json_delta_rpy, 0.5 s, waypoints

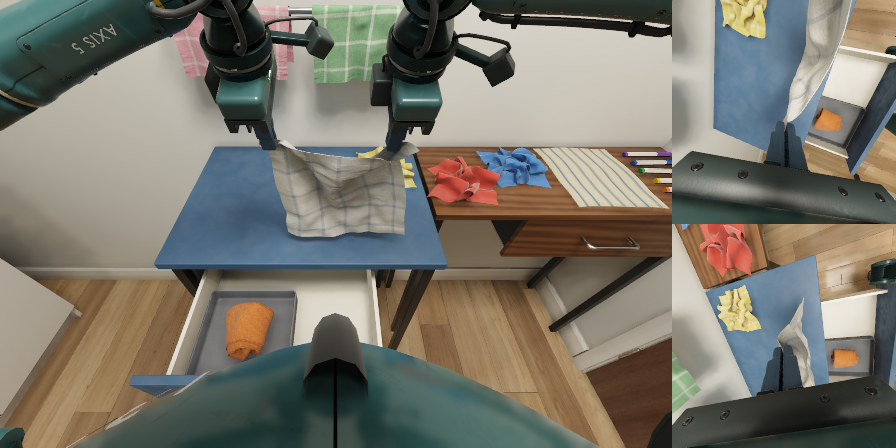R 477 -87 440, 31 0 -95, -95 0 -31, 2. L 478 100 442, 31 0 -95, -95 0 -31, 2. Base. Head 0 48. Camera 108 0 665, 67 0 -74, 0 -100 0

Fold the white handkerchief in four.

{"right": {"position": {"x": 0.1, "y": -0.2, "z": -0.2}, "grip": 0.04}, "left": {"position": {"x": 0.0, "y": -0.1, "z": -0.3}, "grip": 0.04}, "head": {"pan": 0.0, "tilt": -0.1}}
